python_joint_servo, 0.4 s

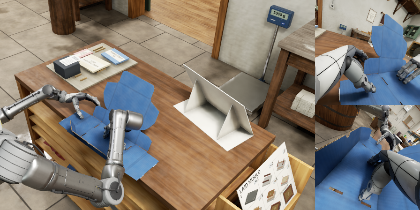R joints 36 21 -30 95 66 -84 -45, 601 -55 16, 1 3 -100, -4 100 3, 104, tips 9 -10 132, 25 112 135, 6 114 135, -11 113 132. L joints 12 26 -7 99 74 -48 17, 644 189 41, 5 -86 -51, -99 3 -16, 92, tips 10 3 134, 25 -105 135, 7 -105 136, -11 -105 132. Torso joints 794. Base. Camera -127 -976 1189, 58 52 -63, 69 -72 5
right.servo_j([0.621, 0.374, -0.525, 1.656, 1.158, -1.465, -0.782])
right.gripper.move(0.104)
right.move_thumb(0.009, -0.010, 0.132)
right.move_index(0.025, 0.112, 0.135)
right.move_middle(0.006, 0.114, 0.135)
right.move_ring(-0.011, 0.113, 0.132)
left.servo_j([0.215, 0.457, -0.121, 1.723, 1.296, -0.833, 0.291])
left.gripper.move(0.092)
left.move_thumb(0.010, 0.003, 0.134)
left.move_index(0.025, -0.105, 0.135)
left.move_middle(0.007, -0.105, 0.136)
left.move_ring(-0.011, -0.105, 0.132)
torso.move(0.794)
base.move(0.000, 0.000, 0.000)

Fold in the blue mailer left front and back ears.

right.servo_j([0.622, 0.366, -0.545, 1.630, 1.141, -1.462, -0.784])
right.gripper.move(0.103)
right.move_thumb(0.010, -0.006, 0.133)
right.move_index(0.024, 0.113, 0.135)
right.move_middle(0.005, 0.121, 0.136)
left.servo_j([0.236, 0.510, -0.141, 1.699, 1.529, -0.985, 0.119])
left.gripper.move(0.091)
left.move_thumb(0.010, 0.002, 0.133)
torso.move(0.793)
base.move(0.000, 0.000, -0.001)
